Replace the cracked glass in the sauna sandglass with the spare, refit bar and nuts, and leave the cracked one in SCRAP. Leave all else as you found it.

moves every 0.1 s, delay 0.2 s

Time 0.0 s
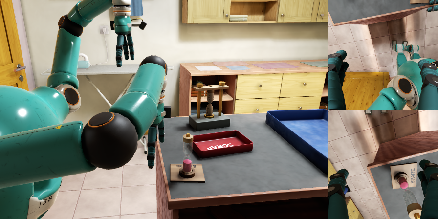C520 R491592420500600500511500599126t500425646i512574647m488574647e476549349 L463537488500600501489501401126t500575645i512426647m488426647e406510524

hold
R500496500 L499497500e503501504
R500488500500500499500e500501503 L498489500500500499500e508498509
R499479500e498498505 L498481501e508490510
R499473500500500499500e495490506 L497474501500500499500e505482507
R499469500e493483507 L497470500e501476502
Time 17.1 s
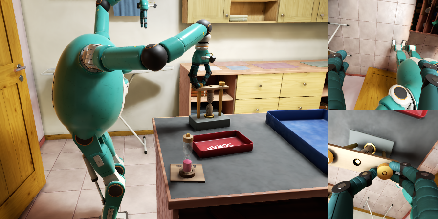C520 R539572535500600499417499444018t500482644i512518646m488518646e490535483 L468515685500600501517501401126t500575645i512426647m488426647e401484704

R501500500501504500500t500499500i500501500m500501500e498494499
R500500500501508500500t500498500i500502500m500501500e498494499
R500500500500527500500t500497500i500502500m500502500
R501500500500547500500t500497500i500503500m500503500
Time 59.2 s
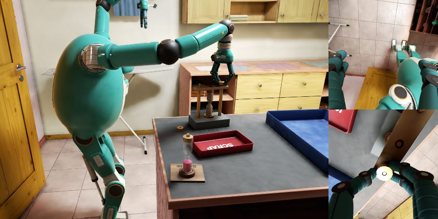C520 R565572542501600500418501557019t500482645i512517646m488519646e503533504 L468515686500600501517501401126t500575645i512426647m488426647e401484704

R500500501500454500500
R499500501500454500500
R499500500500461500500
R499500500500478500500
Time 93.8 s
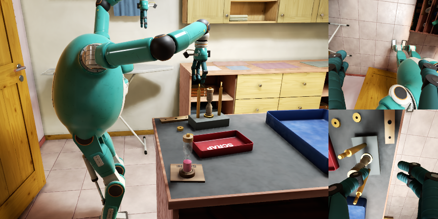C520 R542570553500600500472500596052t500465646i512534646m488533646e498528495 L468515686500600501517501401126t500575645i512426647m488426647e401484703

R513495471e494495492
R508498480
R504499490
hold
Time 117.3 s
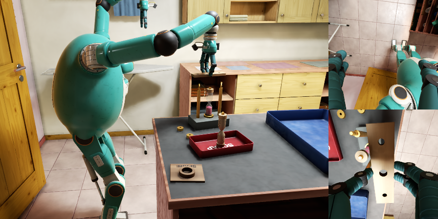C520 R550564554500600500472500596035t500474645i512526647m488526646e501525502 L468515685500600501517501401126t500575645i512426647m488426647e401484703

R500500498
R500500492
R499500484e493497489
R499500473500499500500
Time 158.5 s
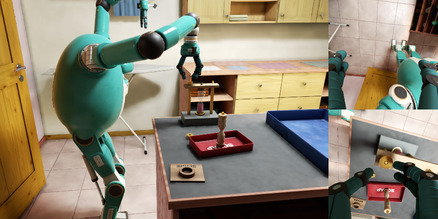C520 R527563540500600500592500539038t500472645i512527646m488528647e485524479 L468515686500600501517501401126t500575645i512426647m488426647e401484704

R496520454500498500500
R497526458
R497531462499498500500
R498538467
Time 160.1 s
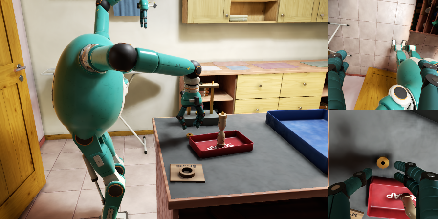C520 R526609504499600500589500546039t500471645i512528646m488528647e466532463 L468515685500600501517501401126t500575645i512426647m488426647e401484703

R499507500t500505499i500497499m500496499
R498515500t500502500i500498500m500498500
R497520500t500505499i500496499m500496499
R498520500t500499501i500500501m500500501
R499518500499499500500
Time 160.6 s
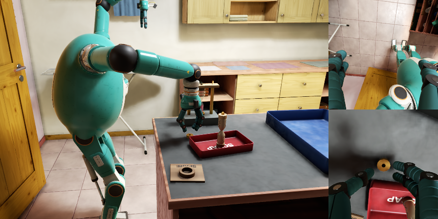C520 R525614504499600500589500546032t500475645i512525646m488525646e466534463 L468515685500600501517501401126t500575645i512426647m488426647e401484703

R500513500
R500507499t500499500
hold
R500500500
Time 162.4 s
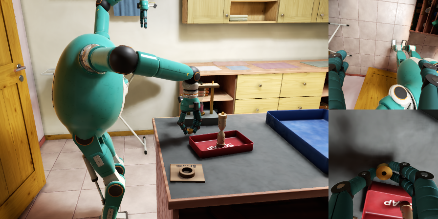C520 R525610504500600500576500565020t500481645i512517646m488518647e465531463 L468515685500600501517501401126t500575645i512426647m488426647e401484703

R512447519500444501500
R516449525500444500500
R520454530500444500500t500513496i500491498m500489496
R523458535500444501500
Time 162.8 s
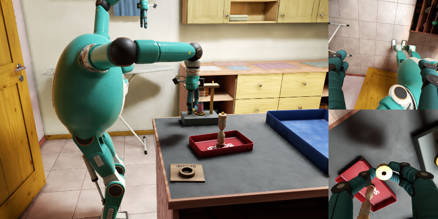C520 R529587510500600500508500600020t500481645i512517646m488518647e470528467 L468515685500600501517501401126t500575645i512426647m488426647e401483703

R525464539500444501500t500512495i500492497
R527469542500444500500t500511496i500492497e539496534
R528472543500444499500t500510496i500493497m500491496e538493539
R529474544500445499500i500494498m500491497e534488542
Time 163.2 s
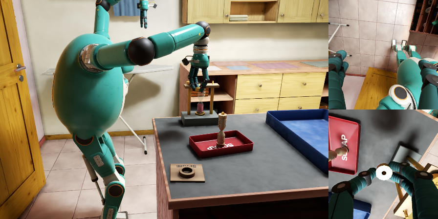C520 R537572523500600500440500580020t500481645i512517647m488518647e482528475 L468515685500600501517501401126t500575645i512426647m488426647e401483703

R528480543500447500500e528482543
R526487539500452500500t500511496i500493498m500490497e523485541
R519498529500463499500t500512496
R512507518500475499500i500492497m500489496
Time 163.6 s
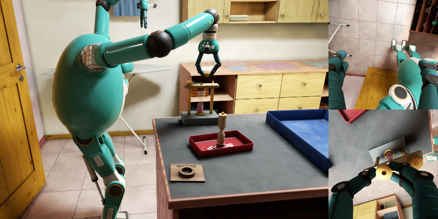C520 R550561545499600500400499503020t500481645i512518646m488519647e498522498 L468515686500600501517501401126t500575645i512426647m488426647e401484704

R506510508500485499500
R502507502500492499500
R500504500500496499500
hold
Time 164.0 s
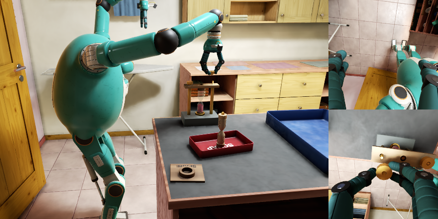C520 R554562552500600500404500471020t500481645i512517646m488519647e501523503 L468515686500600501517501401126t500575645i512426647m488426647e401484704

hold
hold
R502503494500496500500
R504507489500492500500
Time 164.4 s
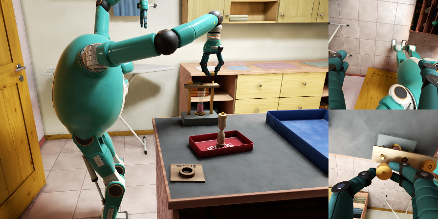C520 R554563552501600500406501467020t500481645i512517646m488519647e501524503 L468515686500600501517501401126t500575645i512426647m488426647e401484704

R504510490500491501500
R503510494500492500500
R502506497500495500500
R500502499
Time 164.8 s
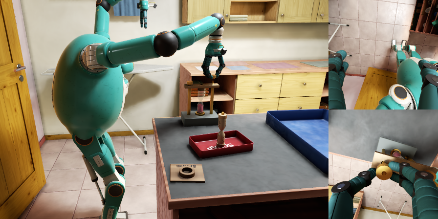C520 R556566548500600500410500457020t500481645i512517646m488519647e501525501 L468515685500600501517501401126t500575645i512426647m488426647e401484704

hold
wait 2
R501500500
R501501500
R500503500
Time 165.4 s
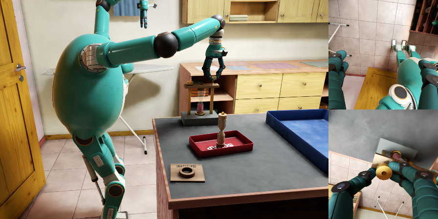C520 R556568548500600500411500455020t500481645i512517646m488519647e501526501 L468515685500600501517501401126t500575645i512426647m488426647e401484704

R500505500
R500505500
R500506500
R500500500
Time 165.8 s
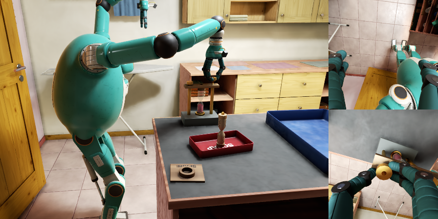C520 R556569548500600500411500455020t500481645i512517646m488518646e501527500 L468515685500600501517501401126t500575645i512426647m488426647e401484704

hold
hold
hold
R500500500
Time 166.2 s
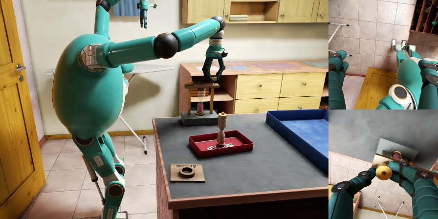C520 R556569548500600500411500455020t500480645i512517646m488518646e501527501 L468515686500600501517501401126t500575645i512426647m488426647e401484704

hold
Rt500513495
R501500500
R501501500
R501501501
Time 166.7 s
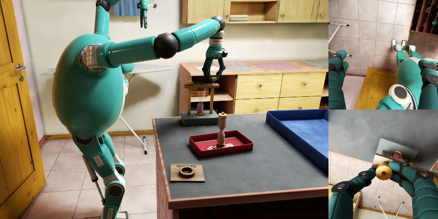C520 R556569548500600500411500455020t500480645i512517646m488518646e501527501 L468515686500600501517501401126t500575645i512426647m488426647e401484704

hold
R500501502
R499501502
R498501501
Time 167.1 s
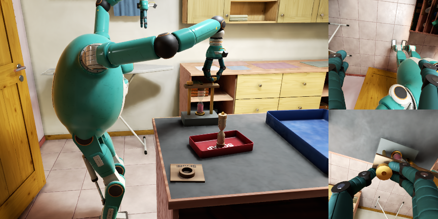C520 R556569548500600500411500455020t500481645i512517646m488518646e501527501 L468515685500600501517501401126t500575645i512426647m488426647e401484704

R498501500
R498501499t500514495i500491498m500488497
R499500498
R499500498
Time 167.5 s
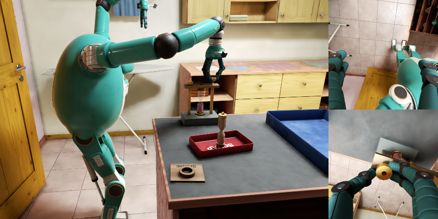C520 R556569548500600500411500455020t500481645i512517646m488518646e501527501 L468515686500600501517501401126t500575645i512426647m488426647e401484704

R500501498
R501501498t500512495i500493497m500490496
R501501498t500511496i500494498m500491497
R501501499t500510496i500495498m500492497
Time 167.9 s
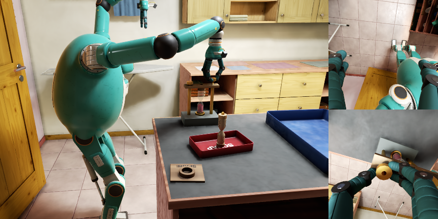C520 R556569548500600500411500455020t500481645i512517647m488518647e500527500 L468515686500600501517501401126t500575645i512426647m488426647e401484704

R502502499t500509497
R502502500m500491497
R501502501t500510497i500493498
Rt500510496m500490496
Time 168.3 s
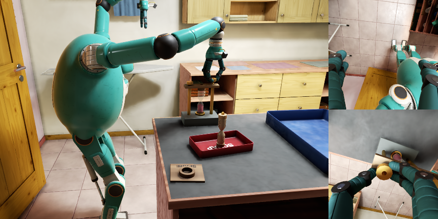C520 R556570548500600500411500455020t500481645i512518647m488519647e501527500 L468515686500600501517501401126t500575645i512426647m488426647e401484704

R499501501
hold
Rm500490497
Rt500512496i500492497m500489497
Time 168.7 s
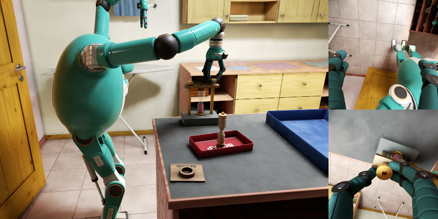C520 R556571548500600500411500455020t500481645i512518647m488519647e501528500 L468515685500600501517501401126t500575645i512426647m488426647e401484704

Rt500512495i500491497
Rm500488496
R500501500
hold
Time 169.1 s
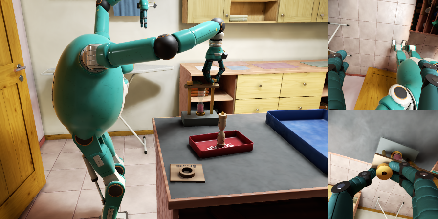C520 R556571548500600500411500455020t500481645i512518647m488519647e501528500 L468515685500600501517501401126t500575645i512426647m488426647e401484704

R500502500
R500503500
hold
hold
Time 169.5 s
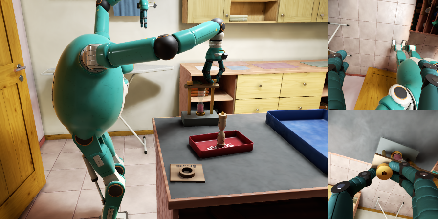C520 R556571548500600500411500455020t500481645i512518647m488519647e501528500 L468515685500600501517501401126t500575645i512426647m488426647e401484704

hold
R500500500500505500500t500513495
R500500500500514500500
R501501500500526500500
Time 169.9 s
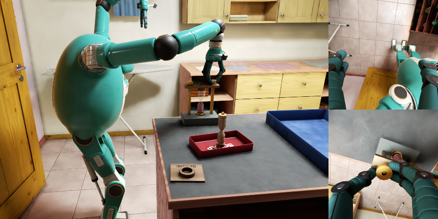C520 R556572548500600500411500455020t500481645i512518646m488519647e501528500 L468515685500600501517501401126t500575645i512426647m488426647e401484704

R500501500500537500500
R500501500500544500500
R500501500500546500500
R500501501500546500500
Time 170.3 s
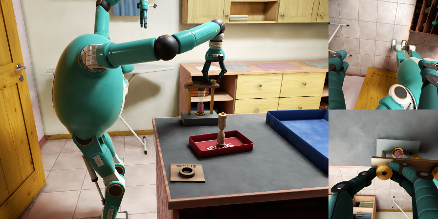C520 R556572548500600500400500497020t500481645i512517646m488519647e501528500 L468515685500600501517501401126t500575645i512426647m488426647e401484704

R500501501500546499500
R500501501500546499500
R500501500500546500500
R500500500501546500500
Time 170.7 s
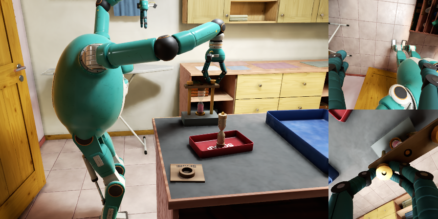C520 R556572548500600500420501561020t500481645i512517646m488519647e501529500 L468515685500600501517501401126t500575645i512426647m488426647e401484704

R500500501500546500500
R500500501500546500500
R500500501500546500500
R500501500500546500500
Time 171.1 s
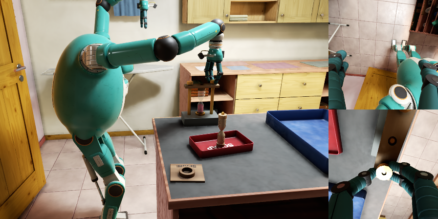C520 R556572548500600500468500595020t500481645i512517646m488518647e501529500 L468515685500600501517501401126t500575645i512426647m488426647e401484704

R500501501500546500500
R500501501500547500500
R500501501500546500500
R500502501500546500500
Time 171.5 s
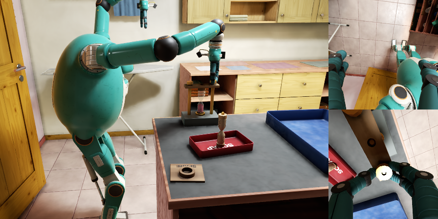C520 R556572548500600500534500594020t500481645i512517646m488518647e501529500 L468515685500600501517501401126t500575645i512426647m488426647e401484704

R500501501500546500500
R501501501500546500500
R501501501500546500500
R501500501500547500500
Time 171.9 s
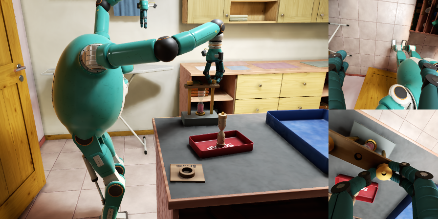C520 R556572548500600500590500544020t500481645i512517646m488518646e501530500 L468515685500600501517501401126t500575645i512426647m488426647e401484704

R501500501500547500500
R501500500500546500500
R501501500500546500500
R501500500500546500500
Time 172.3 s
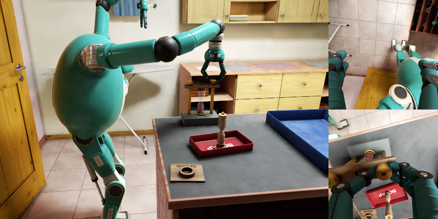C520 R556572548500600500597500478020t500481645i512517646m488518646e501530500 L468515685500600501517501401126t500575645i512426647m488426647e401484704

R501500500500545500500
R501500500500546500500
R501501500500546500500
R501501500500546500500
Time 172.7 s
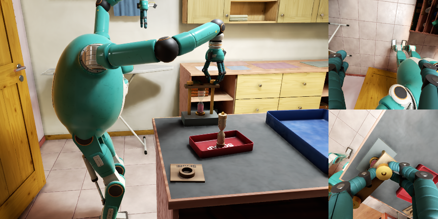C520 R556572548500600500562500422020t500481645i512517646m488518646e501530500 L468515685500600501517501401126t500575645i512426647m488426647e401484704

R501501500500546500500
R501501499500546500500
R501501499500547500500
R501501499500539500500
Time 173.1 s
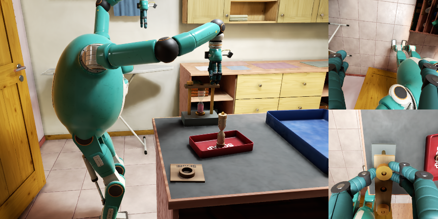C520 R556572548500600500499500400020t500481645i512517646m488518646e501531500 L468515685500600501517501401126t500575645i512426647m488426647e401484704

R501501500500521500500
R500501500500507500500
hold
hold
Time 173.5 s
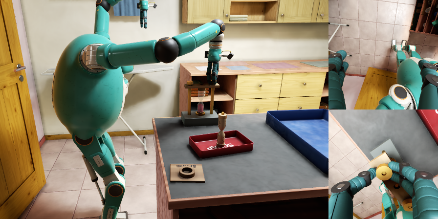C520 R556572548500600500456500410020t500481645i512517646m488518646e501531501 L468515686500600501517501401126t500575645i512426647m488426647e401484704

R500501501500498500500t500508497i500495498m500493498
R500501502500497500500t500501500i500499500m500499500
R500500502500496500500t500499500i500501500m500501500
R500501501501492500500t500497500i500502500m500502500
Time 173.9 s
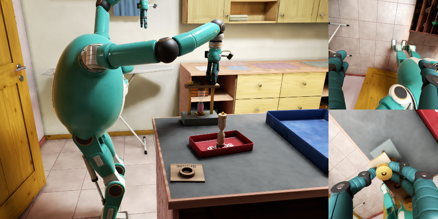C520 R556572548500600500456500410020t500481645i512517646m488519646e501531500 L468515686500600501517501401126t500575645i512426647m488426647e401484704

R500501501501473500500t500496500i500503500m500503500
R499501501500453500500i500503500m500503500e500499500
R499500501500444500500t500499500
R499499500500443500500
